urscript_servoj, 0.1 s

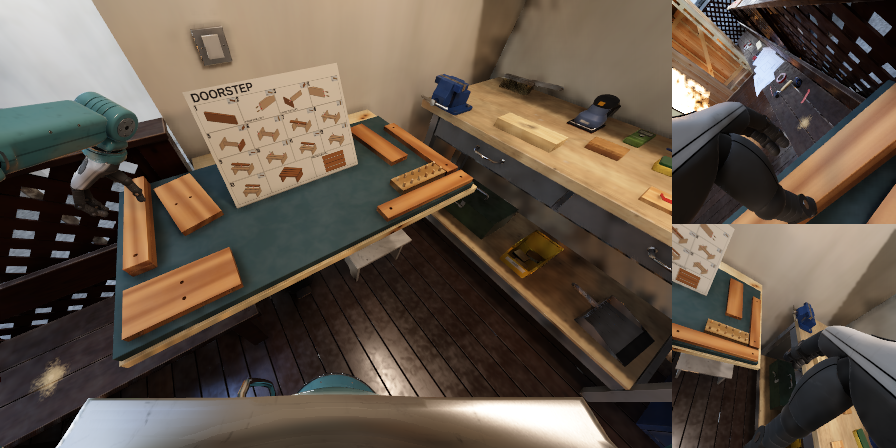R joints 29 115 13 110 112 -80 24, 369 -408 424, 0 0 -100, 100 0 0, 96, tips 15 -12 123, 21 106 124, 4 106 125. L joints 101 45 -115 54 76 -97 127, 523 534 105, 0 0 -100, 49 -87 0, 64, tips 15 -7 124, 21 -86 125, 4 -86 125. Torso joints 335. Base. Head 0 52. Camera 134 0 509, 62 0 -78, 0 -100 0
servoj([0.5032, 1.9998, 0.2331, 1.9246, 1.9527, -1.3992, 0.4232]) # right
rq_move(0) # right
set_thumb([0.015, -0.012, 0.123]) # right
set_index([0.021, 0.106, 0.124]) # right
set_middle([0.004, 0.106, 0.125]) # right
servoj([1.7572, 0.7896, -2.0042, 0.9403, 1.3321, -1.6961, 2.2227]) # left
rq_move(85) # left
set_thumb([0.015, -0.007, 0.124]) # left
set_index([0.021, -0.086, 0.125]) # left
set_middle([0.004, -0.086, 0.125]) # left
set_torso([0.335])
set_base([0.000, 0.000, 0.0000])
set_head([-0.0015, 0.8990])

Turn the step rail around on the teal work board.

servoj([0.5021, 2.0004, 0.2337, 1.9245, 1.9529, -1.3986, 0.4234]) # right
servoj([1.7995, 0.7990, -1.9925, 0.9541, 1.3241, -1.7420, 2.2040]) # left
set_index([0.021, -0.087, 0.125]) # left
set_middle([0.004, -0.087, 0.125]) # left
set_head([-0.0002, 0.8971])
